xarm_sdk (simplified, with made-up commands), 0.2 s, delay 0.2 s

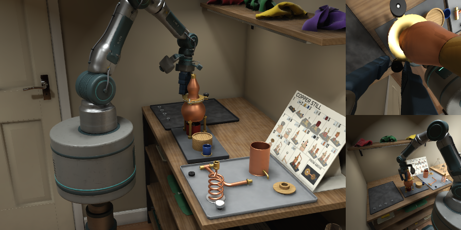R 459 224 229, -14 -11 -98, -72 -67 17, 34. Base. Camera -52 -1567 825, 23 90 -36, 97 -26 -2
arm.set_servo_cartesian([459.3, 223.9, 228.7, 169.9, 0.7, -47.2])
arm.set_gripper_position(318)
base.move(0.0, 0.0, 0.0)

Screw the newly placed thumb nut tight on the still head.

arm.set_servo_cartesian([468.7, 219.4, 229.1, 170.0, 0.5, -2.9])
base.move(0.0, -0.2, 0.0)
